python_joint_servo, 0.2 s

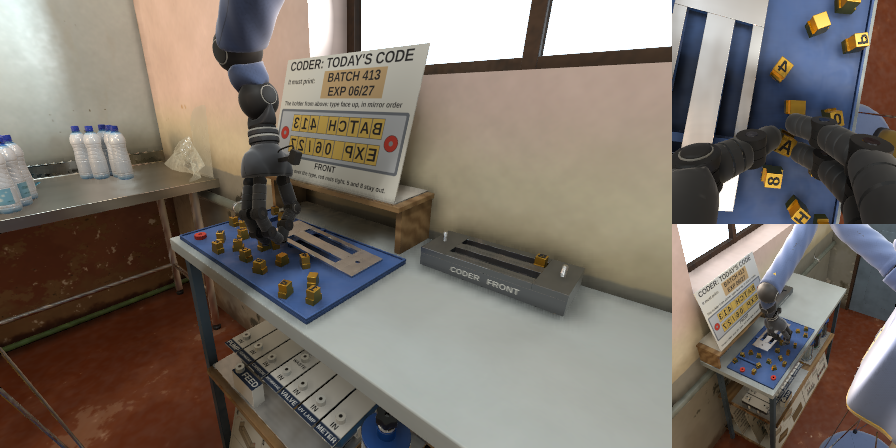R joints 115 8 -127 114 -67 19 -7, 606 -46 58, -10 -29 -95, -96 -22 17, 5, tips 0 -14 176, 15 11 176, -15 17 178. Torso joints 638. Base. Camera 313 -606 320, 58 73 -36, 78 -63 -2
arm.servo_j([2.011, 0.142, -2.219, 1.993, -1.163, 0.329, -0.123])
arm.gripper.move(0.005)
arm.move_thumb(0.000, -0.014, 0.176)
arm.move_index(0.015, 0.011, 0.176)
arm.move_middle(-0.015, 0.017, 0.178)
torso.move(0.638)
base.move(0.000, 0.000, 0.000)

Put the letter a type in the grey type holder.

arm.servo_j([2.030, 0.220, -2.246, 1.967, -1.171, 0.371, -0.096])
arm.gripper.move(0.000)
arm.move_thumb(0.000, -0.008, 0.174)
arm.move_index(0.015, 0.010, 0.176)
arm.move_middle(-0.015, 0.010, 0.176)
